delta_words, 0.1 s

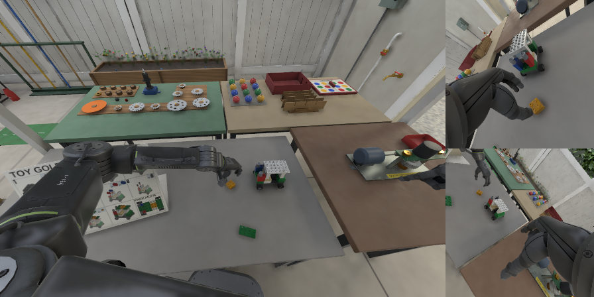R 467 340 164, 0 100 0, -42 0 91, 60, tips 13 -10 103, 13 87 105, 5 36 62, -8 34 55, -18 33 50. L 36 564 349, 1 100 0, -82 0 -57, 44, tips 13 -11 105, 20 -68 105, 5 -68 105, -8 -34 56, -18 -33 50. Base. Head 10 48. Camera 1431, 0 75 67, 100 0 0

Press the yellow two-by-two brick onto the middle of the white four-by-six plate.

R right 0 open 1t500501500i499502499m500500500r500500500l500500500 L left 18 down 24 away 23 tipaway 1 ccw 6t500500500i500500500m500500500r500500500l501500499 B500500500
